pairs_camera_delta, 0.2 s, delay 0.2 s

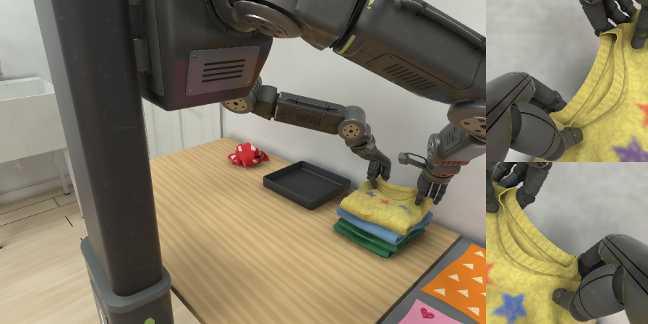R 442 100 868, -10 91 40, 48 -31 82, 1, tips 15 38 102, 15 54 106, 4 49 105, -11 45 103, -23 46 92. L 364 64 950, -3 95 32, -94 8 -34, 1, tips 15 -36 103, 19 -50 106, 4 -48 105, -11 -42 102, -24 -45 92. Base. Camera 1311, -1 -91 -42

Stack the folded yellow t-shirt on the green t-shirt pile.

R: position x=+1 y=+1 z=+1 rotation rx=-0.5 ry=-0.1 rz=+0.0 grip=-1 thumb thumb_x=+1 thumb_y=+21 thumb_z=-12 index index_x=+2 index_y=-20 index_z=-7 middle middle_x=+0 middle_y=-8 middle_z=-3 ring ring_x=+0 ring_y=-1 ring_z=+0 little little_x=+0 little_y=+0 little_z=+0 | L: position x=+1 y=+0 z=+1 rotation rx=-0.1 ry=-0.1 rz=+0.3 grip=-1 thumb thumb_x=+1 thumb_y=-20 thumb_z=-10 index index_x=-3 index_y=+16 index_z=-6 middle middle_x=+0 middle_y=+8 middle_z=-4 | base forward=+0 left=+0 turn_left=+0.0
